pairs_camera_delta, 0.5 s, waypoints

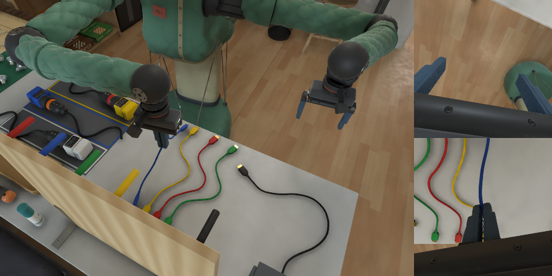R -122 14 787, 1 64 77, -96 -21 19, 4. L 333 -55 832, 0 61 79, -94 -27 21, 110. Camera 743, 0 -61 -79

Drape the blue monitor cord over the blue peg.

R: position x=-20 y=-21 z=-60 rotation rx=-2.0 ry=+13.7 rz=+15.9 grip=-4 | L: position x=+0 y=+0 z=+0
